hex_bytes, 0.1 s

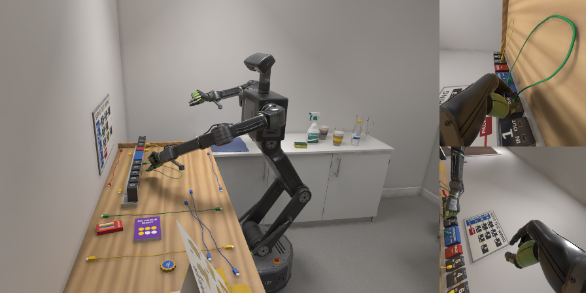R -175 455 2021, -83 43 -35, -7 -71 -70, 8, tips 15 31 125, 16 63 126, 6 43 74, -10 40 66, -21 39 60. L -361 722 1557, -71 70 2, 5 8 -100, 0, tips 14 -39 124, 16 -63 125, 7 -45 63, -10 -43 56, -22 -42 51. Base. Camera 781, 1 35 94, 100 -3 0

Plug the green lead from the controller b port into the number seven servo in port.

800800800800800800EC78008008008008008008008008008008008008008008007EC80781F7FA7FE808FEE800800800800800800800800800800800800800800800800800800
